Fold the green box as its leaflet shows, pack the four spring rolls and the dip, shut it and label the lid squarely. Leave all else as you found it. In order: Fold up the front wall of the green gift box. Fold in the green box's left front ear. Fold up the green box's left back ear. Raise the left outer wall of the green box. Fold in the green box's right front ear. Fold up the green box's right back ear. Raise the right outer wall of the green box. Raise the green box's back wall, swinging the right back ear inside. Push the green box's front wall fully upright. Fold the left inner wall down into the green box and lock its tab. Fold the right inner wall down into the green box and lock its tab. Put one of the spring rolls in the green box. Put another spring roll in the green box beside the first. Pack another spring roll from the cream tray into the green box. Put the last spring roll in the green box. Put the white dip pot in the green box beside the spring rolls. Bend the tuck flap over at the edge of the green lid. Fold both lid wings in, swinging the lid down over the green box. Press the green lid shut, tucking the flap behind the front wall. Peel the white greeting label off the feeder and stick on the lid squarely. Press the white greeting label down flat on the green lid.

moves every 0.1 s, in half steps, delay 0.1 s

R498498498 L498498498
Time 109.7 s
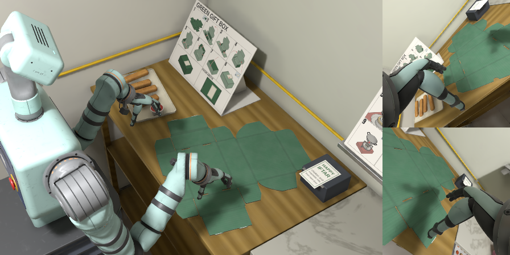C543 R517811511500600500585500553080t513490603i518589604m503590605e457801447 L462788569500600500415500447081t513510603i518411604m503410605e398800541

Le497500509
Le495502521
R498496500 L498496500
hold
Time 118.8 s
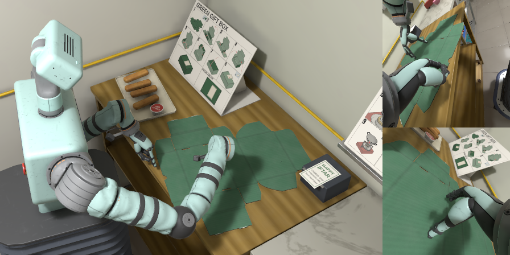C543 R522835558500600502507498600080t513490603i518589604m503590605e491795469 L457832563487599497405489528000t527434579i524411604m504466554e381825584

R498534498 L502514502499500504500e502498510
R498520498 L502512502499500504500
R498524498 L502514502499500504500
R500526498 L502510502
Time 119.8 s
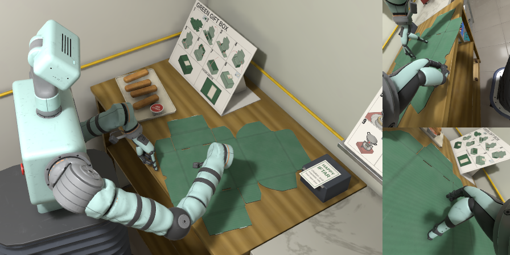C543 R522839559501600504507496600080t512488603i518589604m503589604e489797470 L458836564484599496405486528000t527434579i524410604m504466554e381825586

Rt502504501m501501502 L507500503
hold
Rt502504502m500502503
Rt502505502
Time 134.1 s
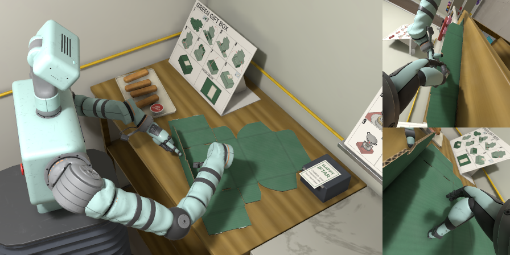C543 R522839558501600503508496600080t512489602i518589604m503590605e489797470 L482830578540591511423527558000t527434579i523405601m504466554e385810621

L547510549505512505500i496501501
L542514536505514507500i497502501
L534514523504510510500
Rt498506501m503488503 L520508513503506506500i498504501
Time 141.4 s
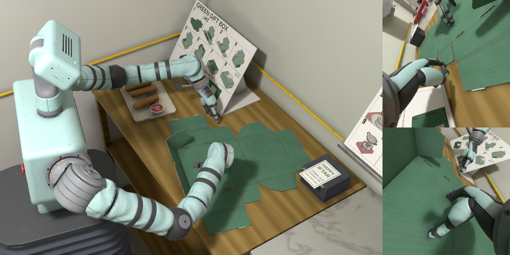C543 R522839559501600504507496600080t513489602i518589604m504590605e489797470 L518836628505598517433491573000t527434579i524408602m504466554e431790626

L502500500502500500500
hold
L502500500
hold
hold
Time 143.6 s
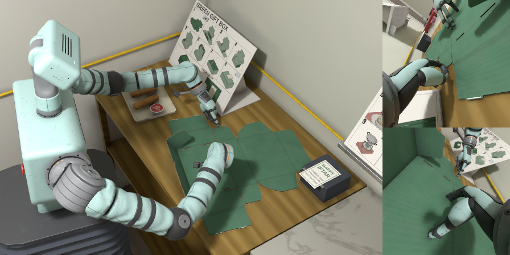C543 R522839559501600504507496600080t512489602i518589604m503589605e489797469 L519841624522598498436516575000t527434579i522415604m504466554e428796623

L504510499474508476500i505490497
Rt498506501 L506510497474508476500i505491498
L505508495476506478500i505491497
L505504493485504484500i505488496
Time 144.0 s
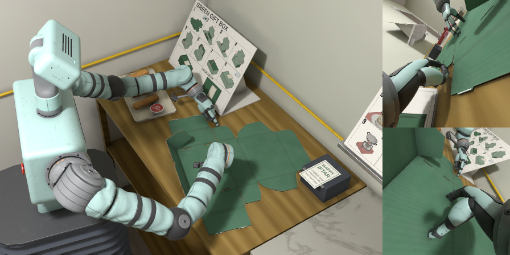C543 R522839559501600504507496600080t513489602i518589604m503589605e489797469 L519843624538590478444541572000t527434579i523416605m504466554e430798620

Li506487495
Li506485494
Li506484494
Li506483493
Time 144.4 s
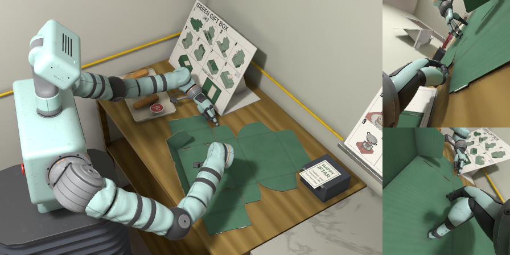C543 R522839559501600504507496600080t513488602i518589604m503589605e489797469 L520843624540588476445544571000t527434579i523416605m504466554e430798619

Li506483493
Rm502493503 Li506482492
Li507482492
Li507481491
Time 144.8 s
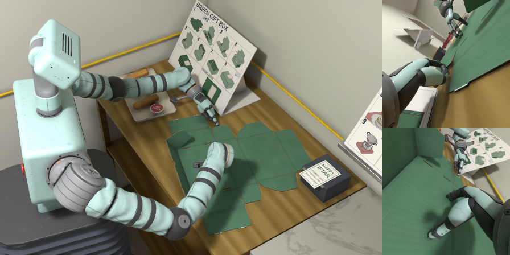C543 R522839559501600504507496600080t513488602i518589604m503589605e489797469 L519843624540588476445544571000t527434579i523414604m504466554e430798619

Rm503494503 Li507480491
Rm503494502 Li507480490
Li507479490
Li508479488
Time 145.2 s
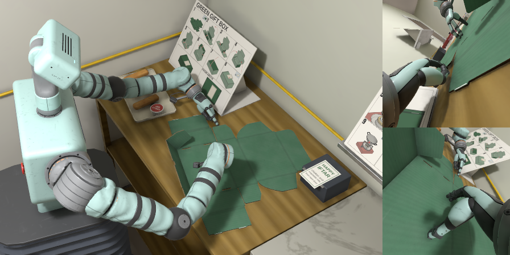C543 R522839559501600504507496600080t512488602i518589604m503589605e489797469 L519843625540588476445545571000t527434579i523413605m504466554e430798619

Rm503495502 L508500485495502497500i508478487
L509498482488504488500i508478487
L513494478486506486500i508478486
L514490473490506489500i508479486
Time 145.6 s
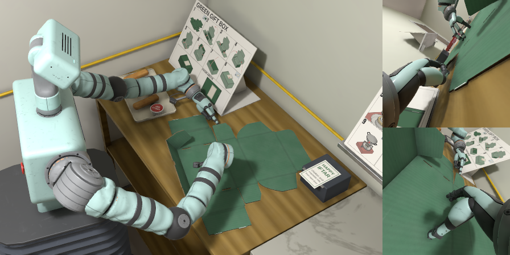C543 R522839559501600504508496600080t512488602i518589604m503589605e489797469 L520841624547582467450555567000t527434579i523404601m504466554e432797619

Rt499506501 L517486465497504494500i509484488
Rm503496503 L515480465i508494494
L512474462509500507500i506499497
L512470451517498515500i504502500
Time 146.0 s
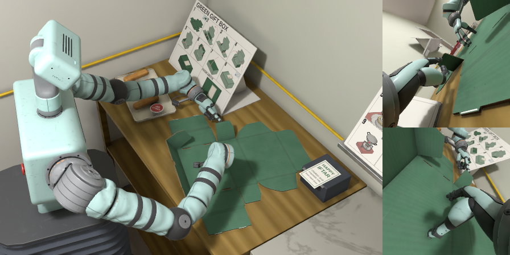C543 R522839558501600503508497600080t513490602i518589604m504590605e489797469 L523836617547582466451556567000t527434579i530387589m504466554e430800617

L511474445521496519500i502505502
Rm502494502 L511482445524496520500i501509504
L513492445526496520500i500508504
L517504443524496520500i499510504
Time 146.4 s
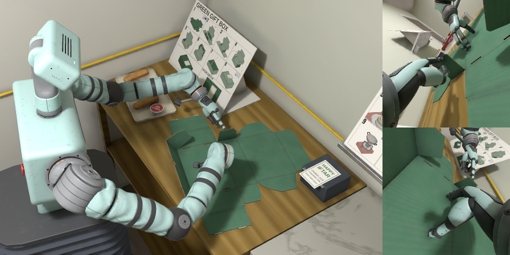C543 R522839558501600503507496600080t513490602i518589604m504590606e489797469 L525832605535592483442536573000t527434579i531390591m504466554e427801618

Rm502494502 L514518449519496519500i498512506
L512526460514498514500i497513506
L510534472510500509500i495513507
L506534485507500505500i496513507
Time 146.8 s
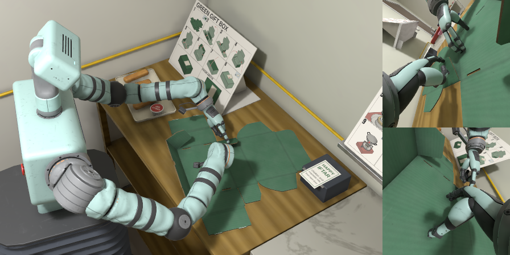C543 R522839558501600503507497600080t513490602i518589604m504590605e489797470 L527837595525597494437521575000t527434579i529400595m504466554e431801615

L503524493i496510505
Rm502494502 L502510498i497507503
Li496506503
Li496507503
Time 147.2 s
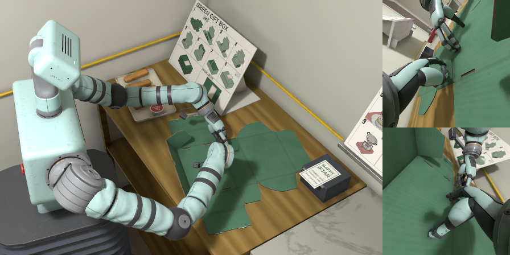C543 R522839558501600503507497600080t513490602i518589604m503590605e489797470 L527840594525597495437520575000t527434579i526406599m504466554e431802614

L501482516i497507503
L495448533503498504500i497507503
L491422544505498503500i499505503
L486416551505500505500i500501502
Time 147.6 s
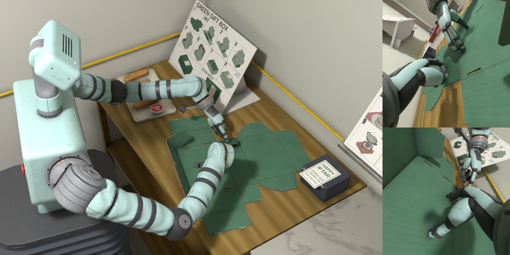C543 R522839559501600503507497600080t513489602i518589604m504590605e489797470 L525830600524597497436518575000t527434579i522414603m504466554e430798619

L477430560506504511500i501498500
Rm501494502 L467452570505508519500i502494499
L453478573506510521500
L443500572505506517500i501496499
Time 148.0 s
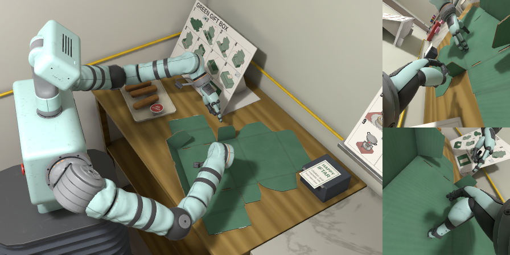C543 R522839559501600503507497600080t513489602i518589604m504590605e489797470 L517819614513599500439508579000t527434579i524409603m504466554e429789629

L436514569505502515500
L434522566504500513500
L434524566506500513500
L434524566506500513500
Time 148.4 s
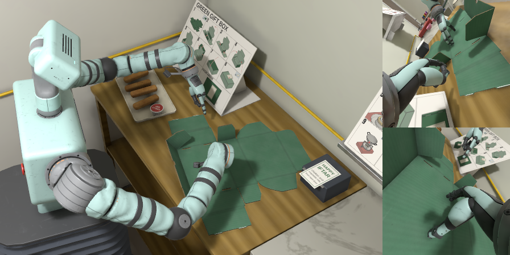C543 R522839559501600503507497600080t513489602i518589604m503590605e489797470 L503824629503600504439499579000t527434579i524408602m504466554e419787635

Rm502494502 L433526564504500513500
L435526561504500513500
L453534544508500513500
L475548518512500514500
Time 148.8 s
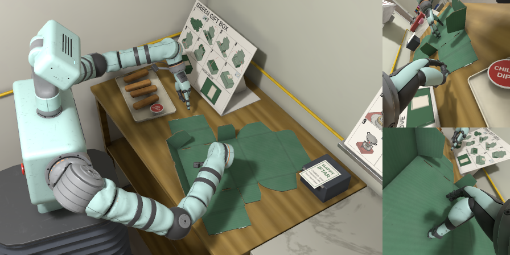C543 R522839559501600503507497600080t513489602i518589604m503590605e489797470 L489830642494599509440489579000t527434579i524408602m504466554e411786639

L492542501512500510500e504516489
hold
hold
L502500500
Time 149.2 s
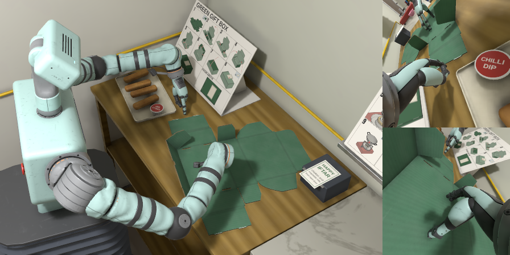C543 R522839559501600503507497600080t513489602i518589604m503590605e489797470 L487836642490599514440483578000t527434579i524408602m504466554e411788638

Rm502494503
hold
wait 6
L514510500
L524520496
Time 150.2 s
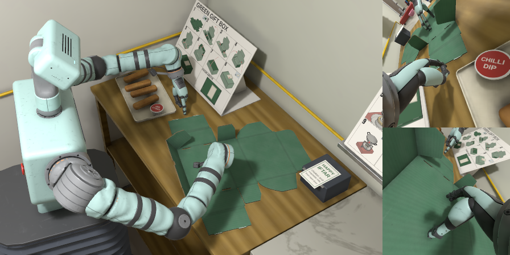C543 R522839559501600503507497600080t513489602i518589604m503590605e489797470 L488837642490599513440483578000t527434579i524408602m504466554e412788637

L521514492
L512506488
L506506487500500500500
L504508489498500498500
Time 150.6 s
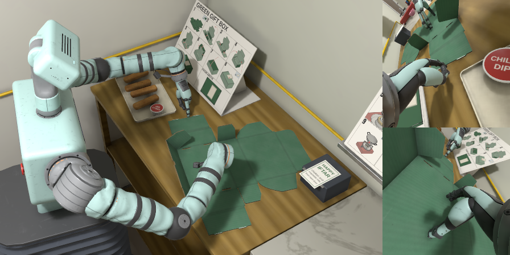C543 R522839559501600503507497600080t512489602i518589604m503590605e489797470 L491838640490599513440484578000t527434579i523411603m504466554e415789636

L503512493489500492500
L499516496479500485500
L500516498475500482500i501495498
L500514498474500480500i502493498
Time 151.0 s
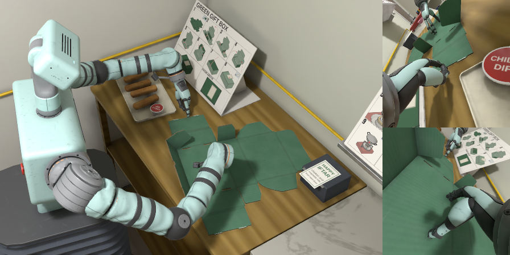C543 R522839559501600503507496600080t512489602i518589604m503590605e489797469 L491840639501600498439502579000t527434579i522415604m504466554e412792634

L502512498472500478500i503492497
Rm503495502 L502510498472500478500i503490497
L503510495472500478500i504490496
L505508491472500478500i504488496
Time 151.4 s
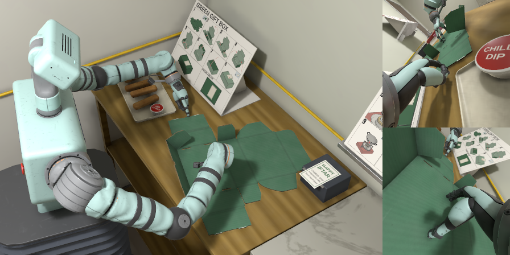C543 R522839559501600503507496600080t513489602i518589604m503589605e489797469 L491842639517596477441529576000t527434579i522416604m504466554e412796631

L506504487474500480500i504487495
L506500487479502483500i505484495
L506500487488502490500i505483494
Rt499506501 Li506481494
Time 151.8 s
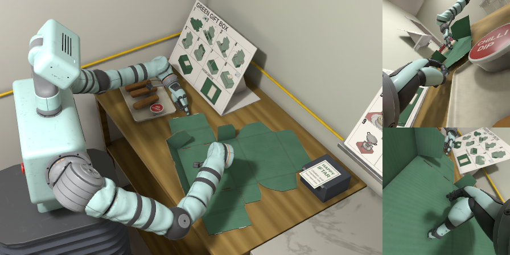C543 R522839559501600504507496600080t513488602i518589604m503589605e489797469 L492842638529588463446547570000t527434579i522419605m504466554e414798629

Li507480493
Rm503496502 L506500489500502500500i507478492
Li508477491
Li508476490
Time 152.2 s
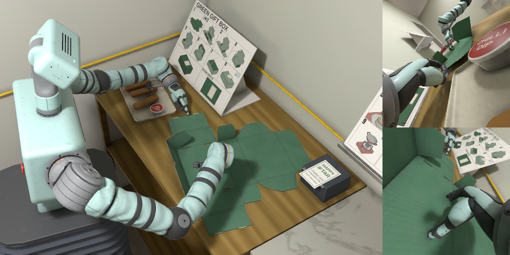C543 R522839559501600503507496600080t513488602i518589604m504589605e489797469 L492842638529588462446548569000t527434579i522419605m504466554e415798629

Rm503497503 Li508475489
L506500487i508474488
Li509473487
L507496483498502498500i509473487
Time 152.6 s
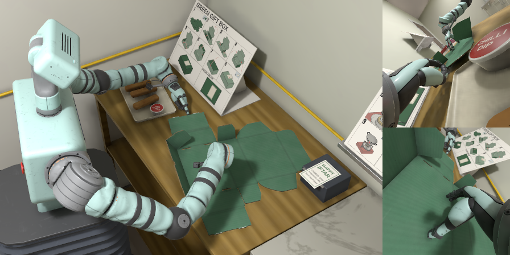C543 R522839559501600504507496600080t513489602i518589604m503589605e489797469 L492842638529588462446548569000t527434579i522416604m504466554e415797629

L510490476495502495500i510472485
L513484467497502496500i510471484
Rm502497502 L510474474500500498500i503492493
L510466464493500495500i502499499
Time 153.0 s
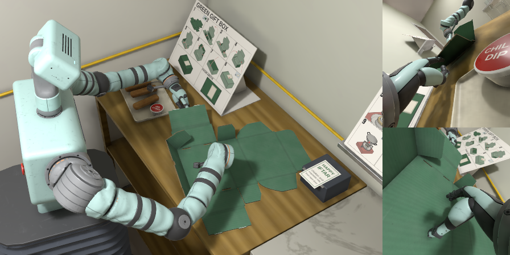C543 R522839558501600504507496600080t513490602i518589604m504591606e489797469 L494838632531586459448551568000t527434579i531389590m504466554e413800628

Rm502496501 L517456444484500488500i500503502
Rm502496501 L523454429484500490500i499503502
Rm502496501 L526454423491500493500i498504503
L527460417i498504503
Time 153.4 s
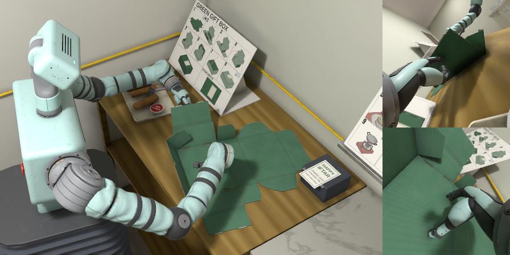C543 R522839559501600503507497600080t513489602i518589604m504590605e489797470 L498828618537580452451561563000t527434579i531394594m504466554e409804625

L526470413498500498500i497504503
Rm502496502 L526484413i497504503
L526498413500500500500i496504503
L522506425505500503500i496504503
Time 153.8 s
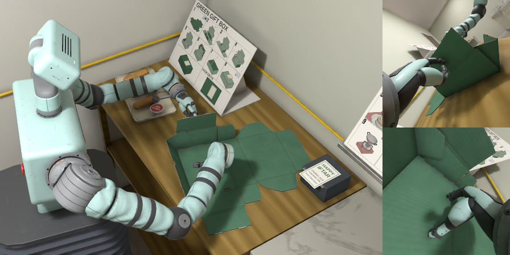C543 R522839559501600503507497600080t513489602i518589604m504590605e489797470 L503824599537579452452561562000t527434579i527398597m504466554e409809619

L519510440510500509500i496504503
L512508464509500507500i497504502
L504502489
Rm502495503 L493490532502500502500i499504502
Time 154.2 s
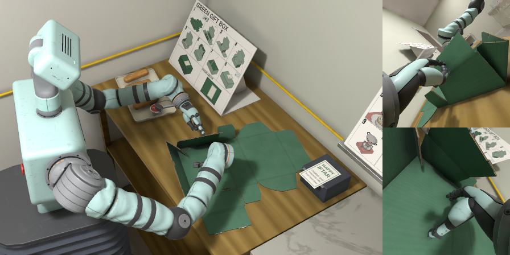C543 R522839559501600503507497600080t513490602i518589604m504590605e489797470 L505825590535583456449556565000t527434579i524402600m504466554e410810617

L483476572503500504500i499504502
L476470591507502507500i500505502
L475474597514502512500i500504502
L475478597519500515500i501504501
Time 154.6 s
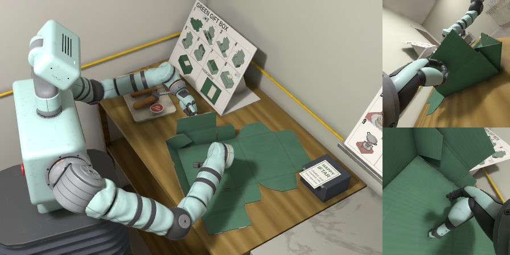C543 R522839558501600503507497600080t513490602i518589604m504590605e489797470 L500820608530587460447550569000t527434579i523407602m504466554e408802627

L475480597521500517500i501502500
L479460582523500518500i501500500
L482438566526500520500i501498499
L490452540519500515500
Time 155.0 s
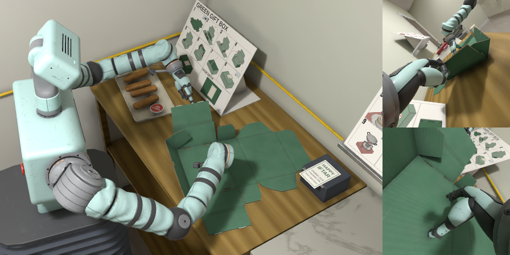C543 R522839558501600503507497600080t513490602i518589604m504590605e489797469 L495812627518595476442530576000t527434579i524408602m504466554e408788638

L498480514
hold
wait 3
Rm501495502
hold
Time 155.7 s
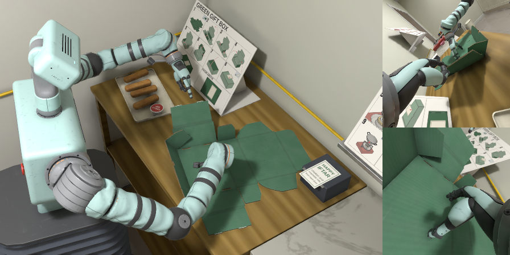C543 R522839559501600503507497600080t513489602i518589604m503590605e489797469 L494809628515597479441526577000t527434579i524408602m504466554e408786640

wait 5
Lt500502502
Lt499513513i498501501m500502510
Lt495539526i496502502m500491534
Rm502495502 Lt490562524i494503502m499465548
Lt489558514i495503502m499445541
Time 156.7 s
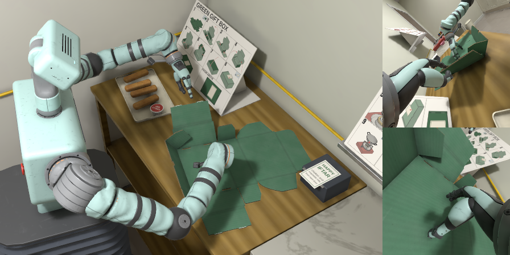C543 R522839559501600503507497600080t513489602i518589604m503590605e489797470 L494809628515597479441526577017t524465603i521409603m504461585e408786640

Lt489544501m499451520
Lt493524497
Rt500505501 Lt496512497m500488499
hold
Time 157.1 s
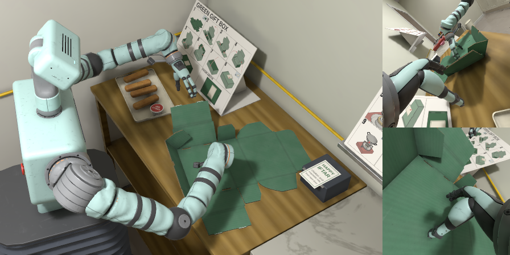C543 R522839559501600503507497600080t513489602i518589604m503590605e489797470 L494809628515597479441526577081t513508604i518411604m503412605e408786640

Lm500498500
hold
R498510498 L506492497505500503500
R498468498 L512472486516504512500
